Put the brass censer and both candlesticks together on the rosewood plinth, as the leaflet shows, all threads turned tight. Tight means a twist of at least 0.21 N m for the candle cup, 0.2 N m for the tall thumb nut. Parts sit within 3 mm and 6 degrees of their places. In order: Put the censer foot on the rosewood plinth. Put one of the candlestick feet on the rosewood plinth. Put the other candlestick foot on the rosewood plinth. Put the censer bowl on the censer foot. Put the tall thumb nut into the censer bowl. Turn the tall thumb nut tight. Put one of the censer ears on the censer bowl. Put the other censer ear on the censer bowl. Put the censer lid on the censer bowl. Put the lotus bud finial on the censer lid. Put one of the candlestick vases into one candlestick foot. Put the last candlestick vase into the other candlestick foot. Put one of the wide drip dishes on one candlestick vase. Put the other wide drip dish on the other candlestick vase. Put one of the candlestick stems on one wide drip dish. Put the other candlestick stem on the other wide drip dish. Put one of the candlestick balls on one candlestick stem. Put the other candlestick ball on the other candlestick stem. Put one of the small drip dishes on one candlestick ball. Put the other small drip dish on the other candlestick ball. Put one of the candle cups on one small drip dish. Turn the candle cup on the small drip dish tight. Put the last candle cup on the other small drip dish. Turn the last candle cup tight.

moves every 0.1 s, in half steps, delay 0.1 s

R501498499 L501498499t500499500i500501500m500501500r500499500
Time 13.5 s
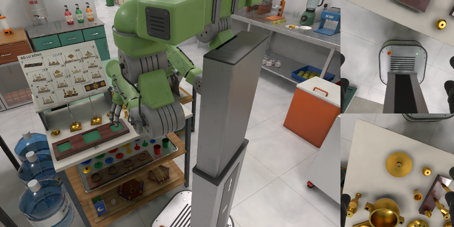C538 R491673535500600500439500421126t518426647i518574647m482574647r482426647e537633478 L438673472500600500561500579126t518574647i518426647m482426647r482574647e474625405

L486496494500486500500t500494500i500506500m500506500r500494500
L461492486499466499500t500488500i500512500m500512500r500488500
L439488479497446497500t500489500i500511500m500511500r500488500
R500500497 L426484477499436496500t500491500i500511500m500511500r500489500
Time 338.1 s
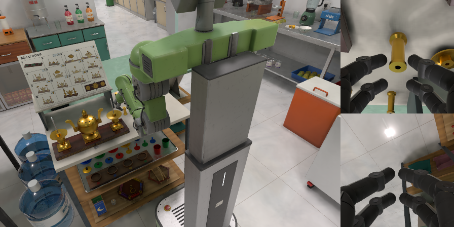C538 R579692586497597524401500489004t519490646i518510646m482510647r482490647e567671507 L418712547479591537414501450024t519519646i518480646m482481647r482519647e465680459

Lt500496500i500504500m500505500r500495500
Lt500496500i500504500m500505500r500495500
Lt500496500i500504500m500505500r500495500
Lt500496500i500504500m500505500r500495500
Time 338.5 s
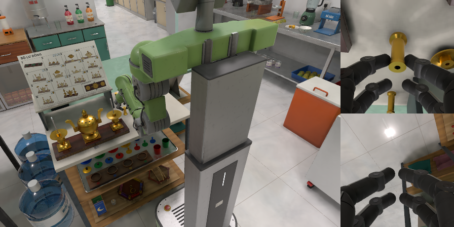C538 R579692586497597524401500489004t519490646i518510646m482510647r482490647e567671507 L418712547479591537414500450015t519515646i518484646m482487647r482514647e465680459

Lt500501500i500499500m500505500r500494500
Lm500505500r500494500
Lm500506500r500494500
Lt500496499i500505499m500504498r500496498
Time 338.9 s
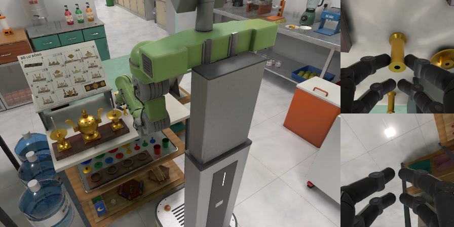C538 R579692586497597524401500489004t519490646i518510646m482510647r482490647e567671507 L418712547479591537414501450016t519516647i518484647m482492647r482507647e465680459

Lt500491497i500512496m500509495r500491495
Lt500487495i500517493m500514491r500486491
Li500517493m500515492r500485492
Lm500514493r500486493
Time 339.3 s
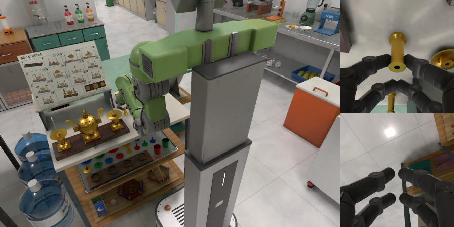C538 R579692586497597524401500489004t519490646i518510646m482510647r482490647e567671507 L418712547479591537414501450011t519513646i518486646m482494645r482505645e465680459

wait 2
L499472499
L492444497500502500500
L463428498500506500500
L434432492500510500500
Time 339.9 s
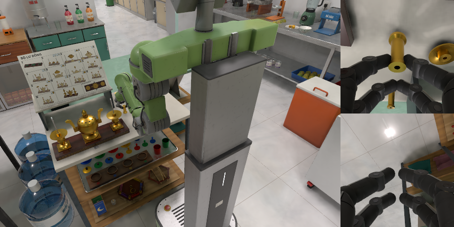C538 R579692586497597524401500489004t519490646i518510646m482510647r482490647e567671507 L417707547479590537413500450011t519513646i518486646m482494645r482505645e464678460

L413434478500512500500
L409440461499510501500
L411442451499508501500
L415444444500508500500
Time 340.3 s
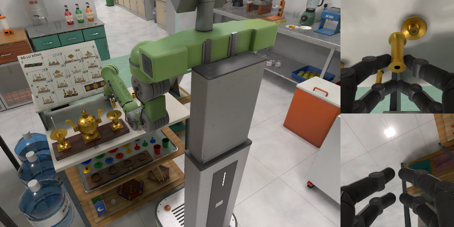C538 R579692587497597524401500489004t519490646i518510646m482510647r482490647e567671507 L401694543482591538410500456011t519513646i518486646m482494645r482505645e455672464

L417442440500508500500
L420442437500508500500
L423442435499506501500
L426444432499506501500
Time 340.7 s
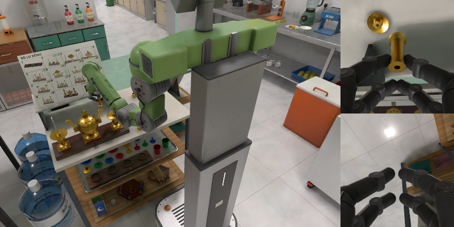C538 R579692586497597524401500489004t519490646i518510646m482510647r482490647e567671507 L384682531484591539408501462011t519513646i518486646m482494645r482505645e445665463

L432444427499508499500
L434442422500508500500
L440442417499508501500
L447442413499510501500
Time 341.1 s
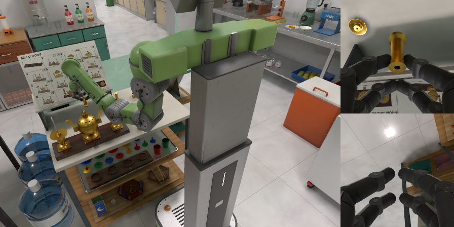C538 R579692586497597524401500489004t519490646i518510646m482510647r482490647e567671507 L370671516487591540406501467011t519513646i518486646m482494645r482505645e434657459

L454442412500510500500
L457442410500510500500
L460444407497510500500
L459442406499508501500
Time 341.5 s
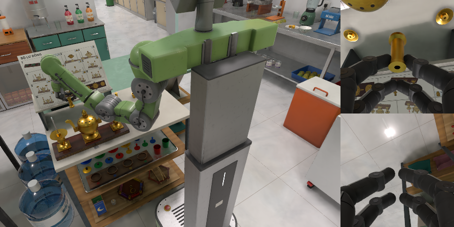C538 R579692586497597524401500489004t519490646i518510646m482510647r482490647e567671507 L359658495490591541403501475011t519513646i518486646m482494645r482505645e426643449

L459444406499508501500
L461450409499508501500
L465468419500506500500
L473492436500504500500
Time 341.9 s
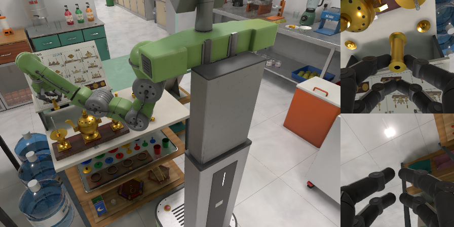C538 R579692586497597524401500489004t519490646i518510646m482510647r482490647e567671507 L352649478492591541402500480011t519513646i518486646m482494645r482505645e422632443

L485518462
L497530487499502501500
L503524500
hold
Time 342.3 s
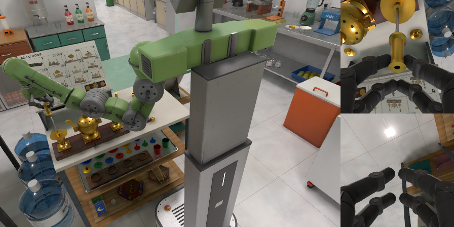C538 R579691586497597524401500489004t519490646i518510646m482510647r482490647e567671507 L348652469493591541402500482011t519513646i518486646m482494645r482505645e420632439

L504498499
hold
hold
Le506480500
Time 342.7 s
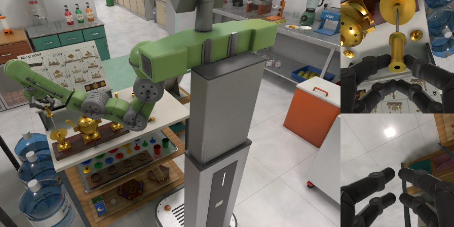C538 R579691586497597524401500489004t519490646i518510646m482510647r482490647e567671507 L348652469493591541402500482011t519513646i518486646m482494645r482505645e420633439

Le506480500
hold
L503500500
L504506502
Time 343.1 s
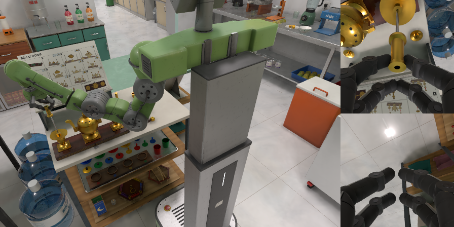C538 R579692586497597524401500489004t519490646i518510646m482510647r482490647e567671507 L348652469493591541402500482011t519513646i518486646m482494645r482505645e420632439

L504510502499500499500
L504510499
L504508499
L503508500
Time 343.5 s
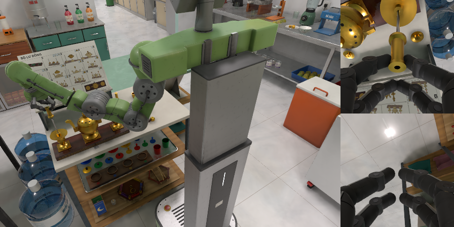C538 R579691586497597524401500489004t519490646i518510646m482510647r482490647e567671507 L348654470493591540402501482011t519513646i518486646m482494645r482505645e420633439

L501506499
L501506499
L503504497
Le511490501
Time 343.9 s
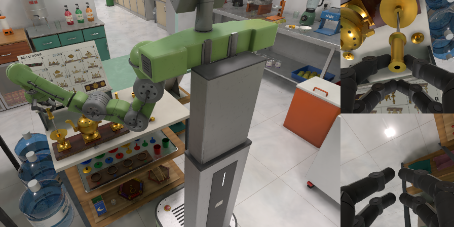C538 R579691586497597524401500489004t519490646i518510646m482510647r482490647e567671507 L348656470494591540402501482011t519513646i518486646m482494645r482505645e420635439

Le510488499
hold
L503498500
hold
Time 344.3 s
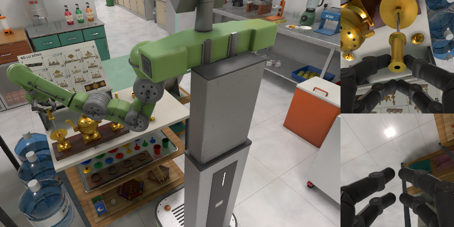C538 R579691586497597524401500489004t519490646i518510646m482510647r482490647e567671507 L348657470493591540402501482011t519513646i518486646m482494645r482505645e421634439

L501504499
L503514497
L503530497
L501542499
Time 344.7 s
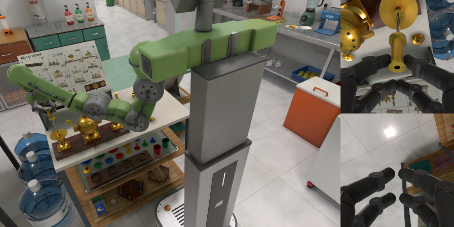C538 R579692586497597524401500489004t519490646i518510646m482510647r482490647e567671507 L348659470494591540402501482011t519513646i518486646m482494645r482505645e422637439

L503552500
L503554500
L503556500
L501556499
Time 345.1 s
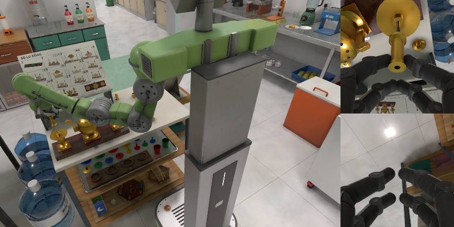C538 R579691586497597524401500489004t519490646i518510646m482510647r482490647e567671507 L348669470494591540402501482011t519513646i518486646m482494645r482505645e423643439

L503548497
L503534497500500503500
L501520499
L503514500
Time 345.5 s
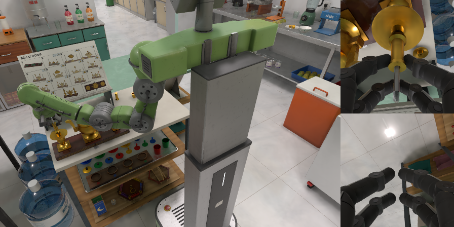C538 R579691586497597524401500489004t519490646i518510646m482510647r482490647e567671507 L348680470493591540402500482011t519513646i518486646m482494645r482505645e425650439

L501506499500500500500
hold
hold
L503502500t500494498i500508497m500507497r500493497
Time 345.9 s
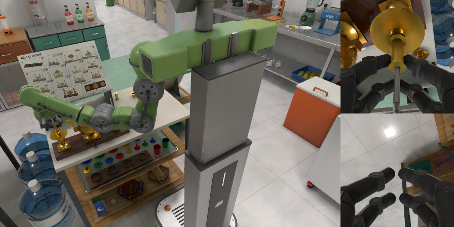C538 R579692586497597524401500489004t519490646i518510646m482510647r482490647e567671507 L348681470493591540402500482011t519513646i518486646m482494645r482506646e425650439

Lt500501500i500501500m500501500r500499500
Li500499500m500499500r500501500
Lt500502500i500499500m500499500r500501500
Lt500502500i500498500m500498500r500502500
L501498499t500502500i500497500m500498500r500502500
Lt500508500i500491500m500487500r500513500
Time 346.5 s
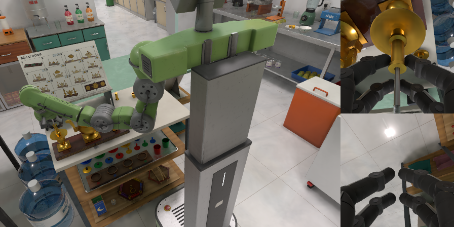C538 R579692586497597524401500489004t519490646i518510646m482510647r482490647e567671507 L348681470493591540402500482016t519516646i518484646m482492646r482508646e425650439

Lt500508500m500486500r500515500
Lt500505500i500495500m500488500
Lm500493501
Lr500503501
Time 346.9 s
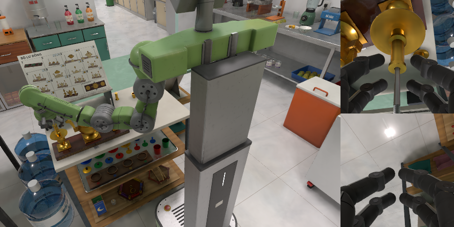C538 R579691586497597524401500489004t519490646i518510646m482510647r482490647e567671507 L348681470493591540402500482031t519524646i518476646m482479646r482522646e425650439

hold
L502486493
L504462483
L508436476
L517414474
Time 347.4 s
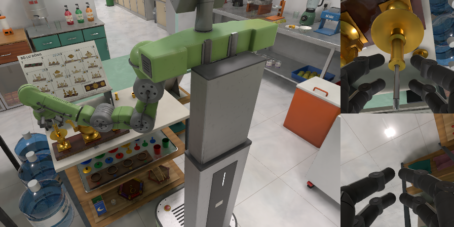C538 R579692586497597524401500489004t519490646i518510646m482510647r482490647e567671507 L348678468493591540402500482031t519524647i518476646m482477647r482524647e425649438

L530414479
L545430484
L553462490
Re500502500 L549490491e543492497
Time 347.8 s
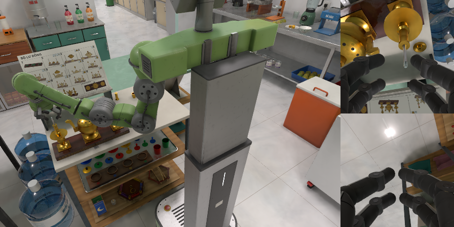C538 R579691586497597524401500489004t519490646i518510646m482510647r482490647e567671507 L354662464492591540402500482031t519524646i518476646m482477647r482524647e427640436

L534506493
L519506497
hold
hold
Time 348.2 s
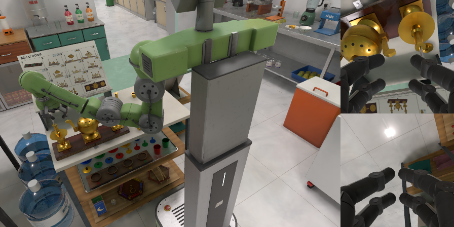C538 R579692586497597524401500489004t519490646i518510646m482510647r482490647e567671507 L361662463492591540402500482031t519524646i518476646m482477647r482524647e434640436

hold
L501500499
B500500499
B502498491
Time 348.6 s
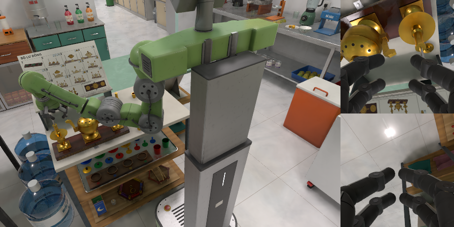C538 R579692586497597524401500489004t519490646i518510646m482510647r482490647e567671507 L361662463493591540402500482031t519524646i518476646m482477647r482524647e434640436

B504495475
B507491457
B510488443
B512485434
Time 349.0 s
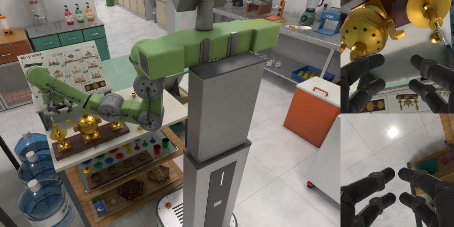C538 R592691584499597525400500497004t519490646i518510646m482510647r482490647e572671507 L364662480497591541400501491031t519524646i518476646m482477647r482524647e434640444

B512485431
B511486434
B510488441
B508490454
